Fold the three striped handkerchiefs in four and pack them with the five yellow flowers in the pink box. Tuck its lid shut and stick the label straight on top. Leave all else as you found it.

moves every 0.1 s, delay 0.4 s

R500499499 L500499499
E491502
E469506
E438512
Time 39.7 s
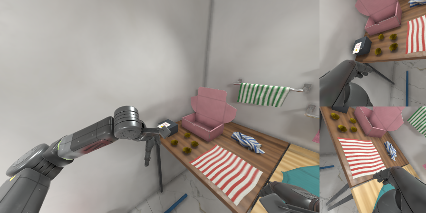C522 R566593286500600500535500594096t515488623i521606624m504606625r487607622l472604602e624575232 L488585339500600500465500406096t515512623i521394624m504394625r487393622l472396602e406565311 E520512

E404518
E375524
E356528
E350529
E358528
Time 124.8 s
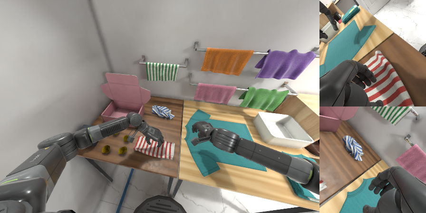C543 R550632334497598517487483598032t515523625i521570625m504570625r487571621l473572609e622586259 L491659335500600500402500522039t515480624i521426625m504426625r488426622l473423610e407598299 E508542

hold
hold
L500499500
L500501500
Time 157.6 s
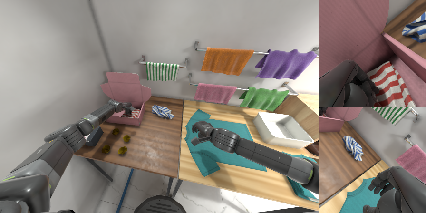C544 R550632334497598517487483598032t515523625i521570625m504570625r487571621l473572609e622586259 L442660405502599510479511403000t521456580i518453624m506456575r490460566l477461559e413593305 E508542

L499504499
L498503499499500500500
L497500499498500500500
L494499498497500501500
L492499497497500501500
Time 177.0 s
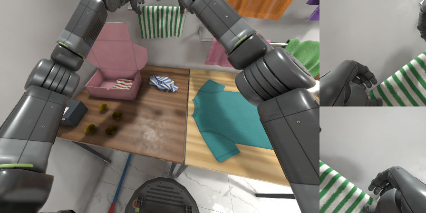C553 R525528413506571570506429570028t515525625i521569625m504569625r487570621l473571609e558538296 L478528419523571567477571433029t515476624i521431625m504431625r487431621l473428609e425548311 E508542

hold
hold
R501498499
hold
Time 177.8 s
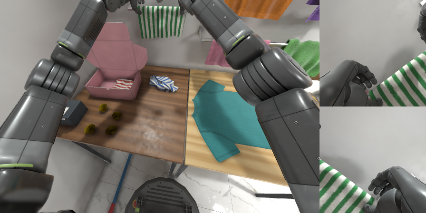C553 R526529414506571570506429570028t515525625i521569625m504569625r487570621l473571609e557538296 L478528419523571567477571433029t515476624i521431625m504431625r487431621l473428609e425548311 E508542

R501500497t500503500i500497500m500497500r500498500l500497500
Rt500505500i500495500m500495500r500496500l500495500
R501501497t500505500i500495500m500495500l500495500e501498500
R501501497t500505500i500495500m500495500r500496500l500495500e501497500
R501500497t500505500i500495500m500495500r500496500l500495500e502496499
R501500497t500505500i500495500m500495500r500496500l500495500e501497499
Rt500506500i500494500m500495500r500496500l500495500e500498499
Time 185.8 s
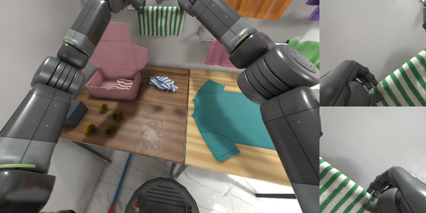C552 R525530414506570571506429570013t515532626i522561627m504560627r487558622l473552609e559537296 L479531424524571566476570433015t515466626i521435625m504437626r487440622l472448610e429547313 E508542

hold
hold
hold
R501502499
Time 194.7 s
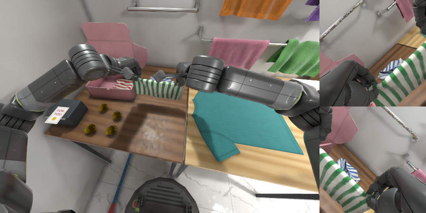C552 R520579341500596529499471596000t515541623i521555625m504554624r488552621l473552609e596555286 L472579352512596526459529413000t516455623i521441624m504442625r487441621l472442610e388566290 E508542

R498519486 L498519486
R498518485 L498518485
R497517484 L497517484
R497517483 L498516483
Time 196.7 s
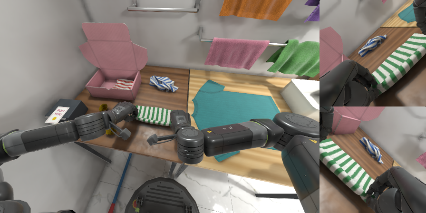C552 R513613312500596526499474596000t515541623i521555625m504554624r488552621l473552609e593576283 L466613322511596524460526412000t516455623i521441624m504442625r487441621l472442610e374574268 E508542

R501500498
L501499499
hold
hold
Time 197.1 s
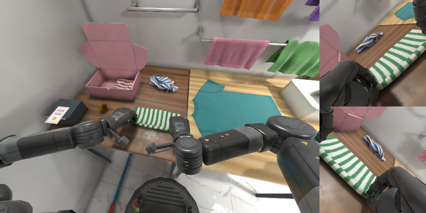C552 R512616307500597526499474597000t515541623i521555625m504554624r488552621l473552609e591580283 L465617318511597523459525412000t516455623i521441624m504442625r487441621l472442610e372573265 E508542

hold
R501498500498500500500 L501497498499500501500
R501497500497500500500t500500499i499500500m500503501r499504500l499504500 L501495498497500502500t500503500i500499500m500498500r500498500l500497500
R500496500496500500500t500491501i500508500m500509501r500509500l499510500 L501495498495500503500t500512502i500495501m500494501r500494500l500493500
R500496499495500500500t500486501i500513500m500513501r500514500l499515500 L501495499494500503500t499518502i500492501m500491501r500492500l499489500
R500496499495500500500t500486501r500509500l500511500 L501496499495499503500t499516502r500493500l500490500
R501496499496500500500r500508500l500508500 L501496499495500502500t500509500m500496500
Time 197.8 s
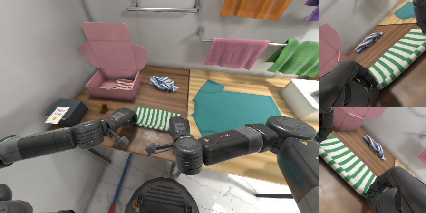C552 R513616307500597525499475597000t515541623i521555625m504554624r488552621l473552609e591580282 L465617318511597522459525412000t516455623i521441624m504442625r487441621l472442610e373574265 E508542

R501497499496500500500l501504500 L501496499495500502500
R501496499495500500500 L501495500494500503500
R500496499495500500500 L502495500495500503500l501500500
R500496499496500500500 L501496499495500503500
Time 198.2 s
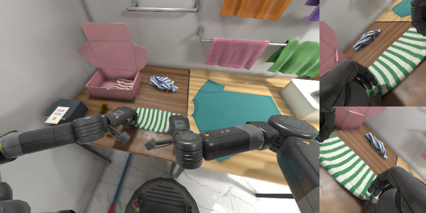C552 R512615307500598519499481598021t515529624i521566625m504566625r488564621l472566609e591579283 L465615317507599516458517411022t515471625i521434625m504434626r487433621l471432610e374573268 E508542

Re500495502
R501498499499500500500 L501498499
hold
hold
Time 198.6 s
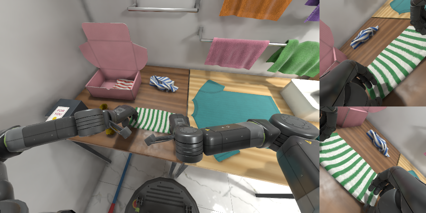C552 R512614307500599513499487599027t515526624i521568625m504568625r488568621l473570609e591578283 L465614317504600508458509410026t515474624i521433625m504433625r487431621l472430610e376574271 E508542

hold
hold
R501491500 L500490500499501500500
R502482501 L500481502499502500500
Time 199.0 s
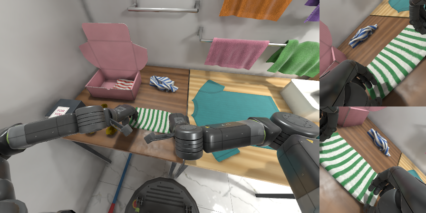C552 R512614307500599510499490599027t515525624i521568625m504568625r488568621l473570609e591577284 L465614317502600505458506410026t515474624i521433625m504433625r487431621l473430610e377574273 E508542

R502474502 L501475504499505501500
R504474503501499500500 L502475505498507501500
R506477504502498500500 L504480506498512501500
R510482505503498500500 L506486507499515501500
R514486505503498500500 L509490507500517500500
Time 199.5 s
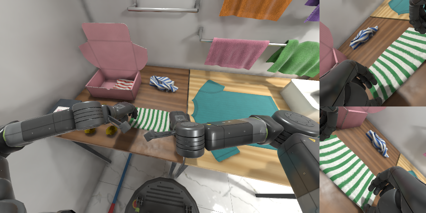C552 R513610307500599510499490599027t515525624i521568625m504568625r488568621l473570609e591576284 L465609318502600504456505410026t515474624i521433625m504433625r487431621l473430610e376572273 E508542

R517487505503498501500e520489491 L511491507500518500500e503495507
R519489505503498501500 L512493506500518500500
R521490505503498501500 L513494506500518500500
R522492505503498500500 L514496505500518500500
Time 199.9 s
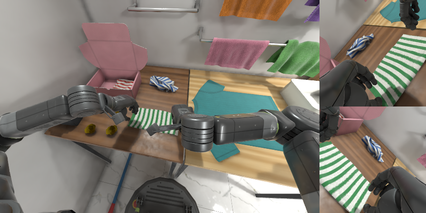C552 R515601309500599513496487599027t515525624i521568625m504568625r488568621l473570609e593571285 L466603320501600502442502419026t515474624i521433625m504433625r487431621l473430610e377569276 E508542

R522492506503498500500 L514496505500518500500
R521492507503498500500 L514498504500517501500
R520491507503498500500 L513498503500517501500
R519491507 L513499502500518501500
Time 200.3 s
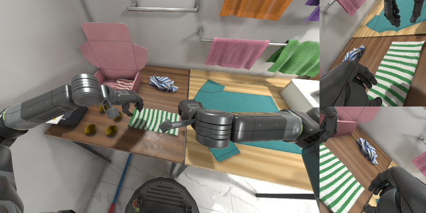C552 R523597312499599517494483598027t515525624i521568625m504568625r488568621l473570609e602568280 L471600323502600501423502436026t515474624i521433625m504433625r487431621l473430610e379568279 E508542

R518491507502499501500 L512499502500518500500
R518491508502499501500 L513500501500518500500
R518490508502499500500e517491483 L513500501500518500500
R518491508502499500500e515490484 L514500501500518501500
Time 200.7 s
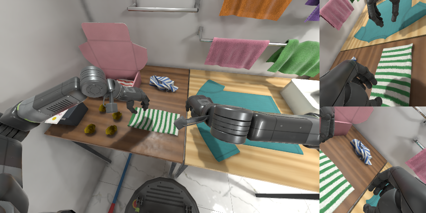C552 R531594315498598521491479597027t515525624i521568625m504568625r488568621l473570609e611565273 L476600325501600501410501456026t515474624i521433625m504433625r487431621l473430610e383569284 E508542

R518491509502498500500 L514500501500517501500
R518492509 L514501500500517500500
R518491509501499500500 L515501500500518500500
R517491509501499501500 L514502499500517500500
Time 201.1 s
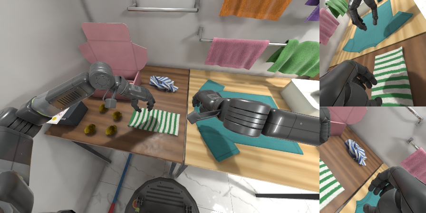C552 R537591318498597523490477597027t515525624i521568625m504568625r488568621l473570609e617563266 L481600326501600500402501480026t515474624i521433625m504433625r487431621l473430610e388571289 E508542

R517493509502499501500 L513503499500516501500
R514494507 L511503498500513501500
R510495505501499500500 L508502498500510500500
L504500499
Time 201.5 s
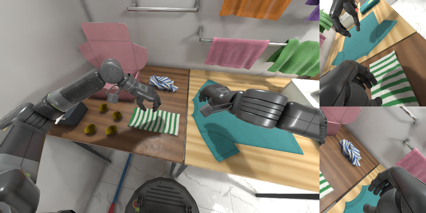C552 R545588322497597524488476596027t515525624i521568625m504568625r488568621l473570609e622560260 L487601326500600500400500504026t515474624i521433625m504433625r487431621l473430610e395573295 E508542

hold
R499499499
hold
L500499499
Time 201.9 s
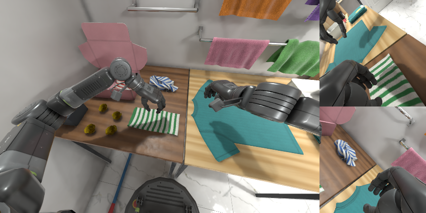C552 R550586325496597526487474596027t515525624i521568625m504568625r488568621l473570609e625559255 L491602325500600500402500521026t515474624i521433625m504433625r487431621l473430610e402574299 E508542

hold
hold
R499500499 L499499499
hold
hold
L499499499
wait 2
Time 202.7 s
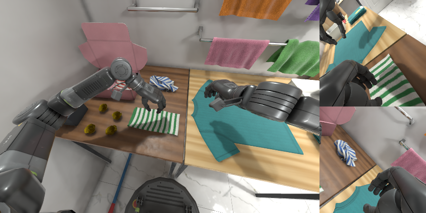C552 R550586325496597526487474596027t515525624i521568625m504568625r488568621l473570609e625559254 L491602325500600500402500521026t515474624i521433625m504433625r487431621l473430610e402574299 E508542

Lt499501501i500498501
Lt499509502i499488502m500508494r501505498l500501499
Lt499522502i497475502m501519478r502521485l503514495
Lt500532499i495469498m501521463r502527467l506526481
Lt501529497i496475496m501512461r502522454l506528463
Lm500505476r500506465l501517461
Lm501502488r500500480l501505474
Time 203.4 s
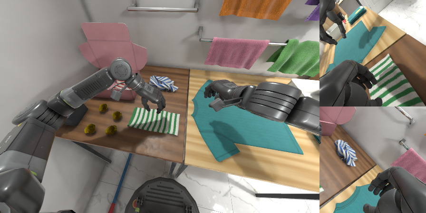C552 R550586325496597526487474596027t515525624i521568625m504568625r488568621l473570609e625559254 L491602325500600500402500521030t515476625i520429627m504435624r487433621l473430609e402574299 E508542

Lm501501494r500498494l500498489
Lr501500498l501499495
Lr501500498
hold
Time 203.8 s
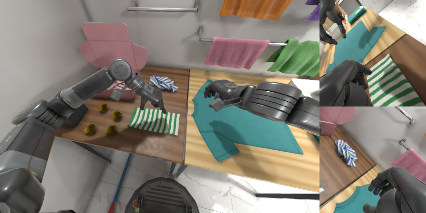C552 R550586325496597526487474596027t515525624i521568625m504568625r488568621l473570609e625559254 L491602325500600500402500521069t515510624i516396624m505455580r490461574l478462573e402574299 E508542

Ll500500499
Ll500500499
hold
hold
hold
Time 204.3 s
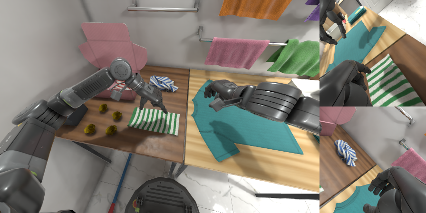C552 R550586325496597526487474596027t515525624i521568625m504568625r488568621l473570609e625559254 L491602325500600500402500521072t515512623i516394624m506456574r490460566l479461560e402574299 E508542

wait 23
L500501499t500490502i500511502
L500503499t500484502i500517502
L500504499t500485501i500516501
L500504499t500490500i500511500
L499504499t499492500i499511500
L499504498t499489500i499511500
L499504498t500490500i500510500e499498500
L500503499t500492500i500505500
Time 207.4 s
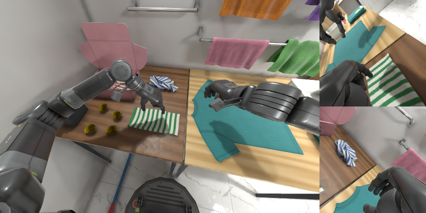C552 R550586325496597526487474596027t515525624i521568625m504568625r488568621l473570609e625559254 L491603325500600500402500521049t515498625i516410626m506456574r490460566l479461560e402575298 E508542

L500503499t500501499i500503499
L500504499t501497499i501508499m500500498r500500498l500500498
L500504498t500497500i500501500m499500500r499500500l501500500
L500503499t500497500i500502500
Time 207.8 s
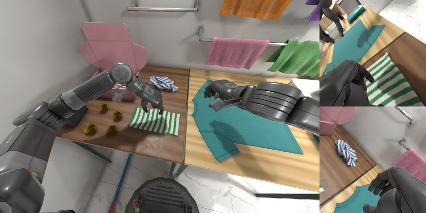C552 R550586325496597526487474596027t515525624i521568625m504568625r488568621l473570609e625559254 L491605325500600500402500521031t515486625i515423626m506456574r490460566l479461560e401575298 E508542

L500503499t500498500i500496500m500500501r500500501l500500501
L500504499i500498500
L500504498
L500504498
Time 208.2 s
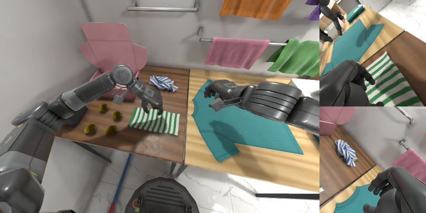C552 R550586325496597526487474596027t515525624i521568625m504568625r488568621l473570609e625559254 L491607325500600500402500521024t515482624i516430625m506456573r490460565l479461559e401575298 E508542

L499503499
L499503499
L500503499
L500504498
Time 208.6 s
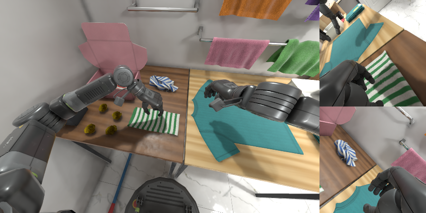C552 R550586325496597526487474596027t515525624i521568625m504568625r488568621l473570609e625559254 L491609325500600500402500521024t515480624i516426625m506456574r490460566l478461560e401576297 E508542

L500504498
L499504499
L500504499
L500504499
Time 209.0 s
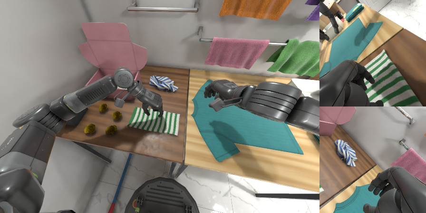C552 R550586325496597526487474596027t515525624i521568625m504568625r488568621l473570609e625559254 L491611325500600500402500521024t515480624i516426625m506456574r490460566l478461560e401577297 E508542

L500503499
L500503499
hold
hold
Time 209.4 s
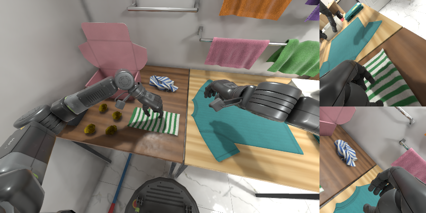C552 R550586325496597526487474596027t515525624i521568625m504568625r488568621l473570609e625559254 L491613324500600500402500521024t515480624i516426625m506456574r490460566l478461560e401578296 E508542

hold
L499502499500501501500
L499505498500501502500
L499506498500500503500
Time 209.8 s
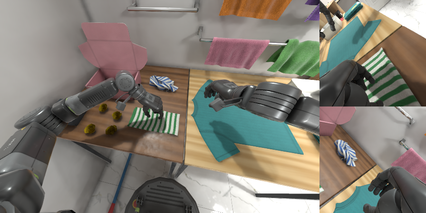C552 R550586325496597526487474596027t515525624i521568625m504568625r488568621l473570609e625559254 L491614324500600500402500521024t515480624i516426625m506456574r490460566l478461560e401579296 E508542

L500506499
L500503500501500501500
hold
hold
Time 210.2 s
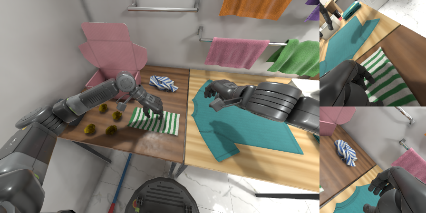C552 R550586325496597526487474596027t515525624i521568625m504568625r488568621l473570609e625559254 L491616324498600500402498522024t515480624i516426625m506456574r490460566l478461560e401579296 E508542

hold
L499500499
L499502499
L499503499
L500503499
L500504499
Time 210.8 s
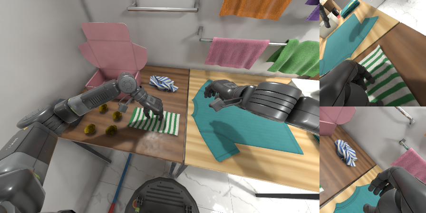C552 R550586325496597526487474596027t515525624i521568625m504568625r488568621l473570609e625559254 L491617324497600501402497522024t515480624i516426625m506456574r490460566l478461560e402579296 E508542

Li499499500
hold
Li499498501
hold
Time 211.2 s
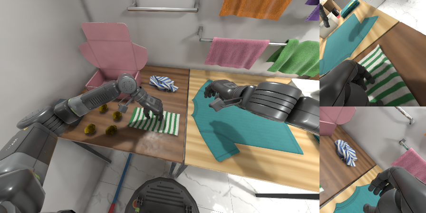C552 R550586325496597526487474596027t515525624i521568625m504568625r488568621l473570609e625559255 L491618324497600501402497522024t515480624i515427625m506456574r490460566l478461560e402580296 E508542

Li500497501
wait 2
Lt500495500i500504500
L499502499
hold
Lt500496500i500504500
Lt500496500i500504500
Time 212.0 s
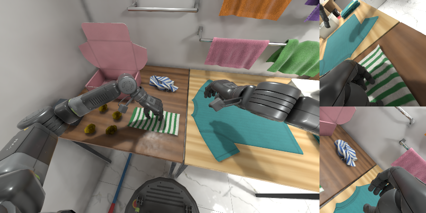C552 R550586325496597526487474596027t515525624i521568625m504568625r488568621l473570609e625559255 L491618324498600501402498522023t515480624i515428625m506456574r490460566l478461560e402580296 E508542

Lt500496500i500505500
Lt500496500i500505500
Lt500496500i500505500
Lt499496500i500505500
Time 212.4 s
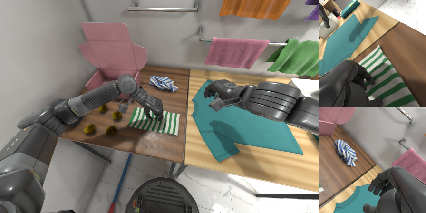C552 R550586325496597526487474596027t515525624i521568625m504568625r488568621l473570609e625559255 L491618324498600500402498522017t515475624i515430625m506456574r490460566l478461560e402580296 E508542

Lt499496500i500506500
Lt500496500i501506500
Lt500496500i501506500
Lt500496500i501507500
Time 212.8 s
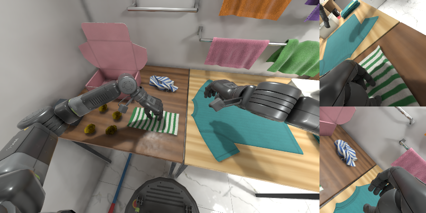C552 R550586325496597526487474596027t515525624i521568625m504568625r488568621l473570609e625559255 L491618324498600501402498522010t515470624i515433626m506456574r490460566l478461560e402580296 E508542

Lt500496500i501507500
Lt500496500i501507499
Lt500496500i501507499
L498503499t500496500i501506499
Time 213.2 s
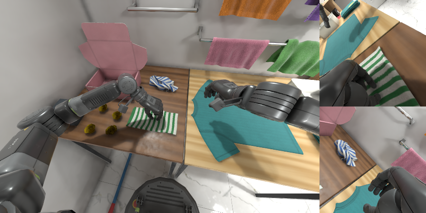C552 R550586325496597526487474596027t515525624i521568625m504568625r488568621l473570609e625559255 L491618324498600501402498522003t515465624i516439626m506456574r490460566l478461560e402580296 E508542

Lt500495500
Lt500494500i501505499
hold
L499503499i500502499
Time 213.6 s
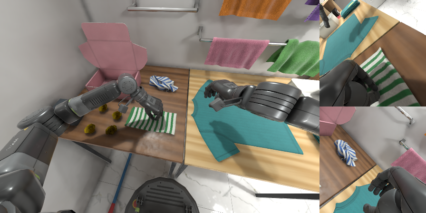C552 R550586325496597526487474596027t515525624i521568625m504568625r488568621l473570609e625559255 L491618324498600501402497522000t515461624i517447626m506456574r490460566l478461560e402580296 E508542

Lt501492497i501507498m500500499r500500499l500500499
Lt502488495i502512495m500500497r500500497l501500497
Lt502487495i502512495
Lm500500497r500500497l501499497
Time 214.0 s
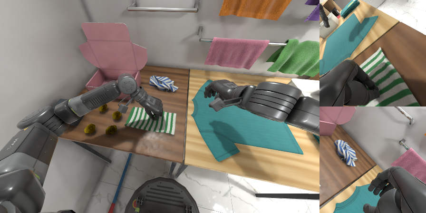C552 R550586325496597526487474596027t515525624i521568625m504568625r488568621l473570609e625559255 L491618324497600501402497522000t515458626i517449626m506456574r490460566l478461560e402580296 E508542

Lm500500497r500500497l501499497
Lm500500497r500500497
Lm500500497r500500497l500500498
Lm500500497r500500497l500500498
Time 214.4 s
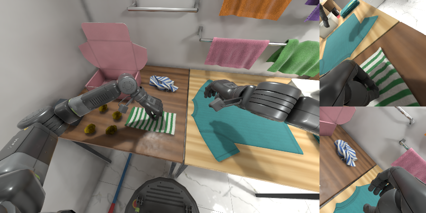C552 R550586325496597526487474596027t515525624i521568625m504568625r488568621l473570609e625559255 L491618324497600501402497522000t514458625i517449625m506456571r490460563l479461557e402580296 E508542

Lm500500497l500500498
Lm500500497r500499498l500499498
L500499499m500500497
L499499500m500499498r499499499
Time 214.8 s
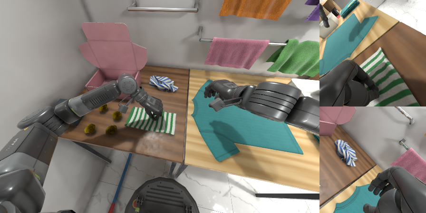C552 R550586325496597526487474596027t515525624i521568625m504568625r488568621l473570609e625559255 L491618324497600501402497522000t514458625i517450625m506456568r490460560l479460554e402580296 E508542

L498498500r499499499l500499499
L498496500m500499499
L499494499r500499499
L499493499r500499499
